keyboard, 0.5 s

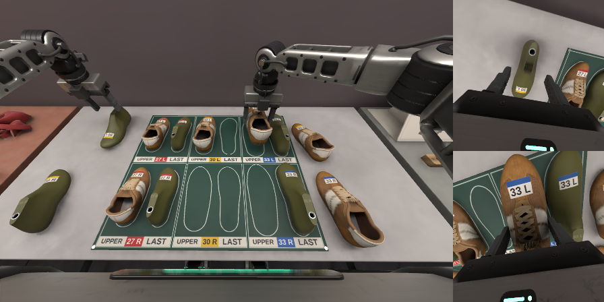R 112 370 422, 0 100 0, 100 0 -4, 76. L -440 344 465, 0 99 16, 100 0 -1, 70. Base. Head 0 53. Camera 448, 0 80 61, 100 0 0

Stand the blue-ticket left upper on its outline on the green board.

R> a3 f7 q2 x3 L> f1
